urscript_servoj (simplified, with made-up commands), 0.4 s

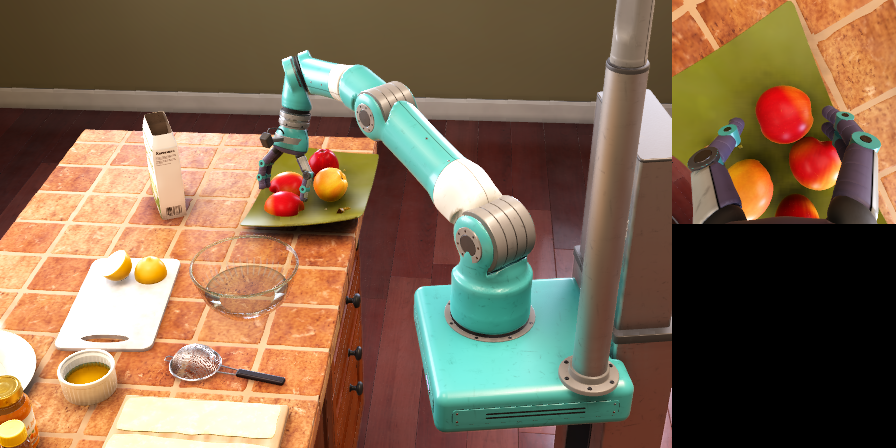R joints 58 62 40 -13 103 -56, 395 -397 55, 21 27 -94, 80 -61 1, 80, tips 0 -49 122, 10 45 124, -10 46 123. Torso joints 536. Camera 344 1308 1036, -2 -85 -53, -100 5 -4
servoj([1.0115, 1.0824, 0.6927, -0.2324, 1.8017, -0.9719])
rq_move(62)
set_thumb([0.000, -0.049, 0.122])
set_index([0.010, 0.045, 0.124])
set_middle([-0.010, 0.046, 0.123])
set_torso([0.536])

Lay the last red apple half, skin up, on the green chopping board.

servoj([1.0328, 0.9913, 0.5853, -0.3787, 2.0839, -1.0727])
rq_move(17)
set_thumb([0.000, -0.058, 0.122])
set_index([0.010, 0.056, 0.124])
set_middle([-0.010, 0.056, 0.123])
